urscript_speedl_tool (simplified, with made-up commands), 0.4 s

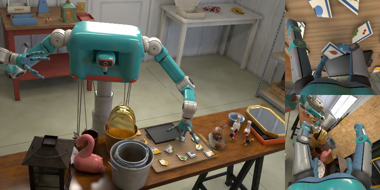R -424 777 1486, 99 7 -15, -16 5 -99, 126, tips 0 -73 123, 72 0 123, 0 72 123, -72 0 123. L 359 1158 1487, -2 100 0, -47 -1 -88, 38, tips 0 24 123, 93 0 112, 0 -27 123, -93 0 112. Base. Camera 1215, 6 51 86, 99 -11 0

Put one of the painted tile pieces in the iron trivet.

right: speedl(in_tool([0.000, 0.000, 0.000, 0.00, 0.00, 0.00]), a=5)
right: rq_move(0)
right: set_thumb([0.000, 0.000, 0.000])
right: set_index([0.000, 0.000, 0.000])
right: set_middle([0.000, 0.000, 0.000])
right: set_ring([0.000, 0.000, 0.000])
left: speedl(in_tool([-0.083, -0.087, -0.031, -0.08, 0.05, -1.68]), a=5)
left: rq_move(207)
left: set_thumb([0.000, 0.000, 0.000])
left: set_index([0.000, 0.000, 0.000])
left: set_middle([0.000, 0.000, 0.000])
left: set_ring([0.000, 0.000, 0.000])
set_base([0.000, 0.000, 0.000])
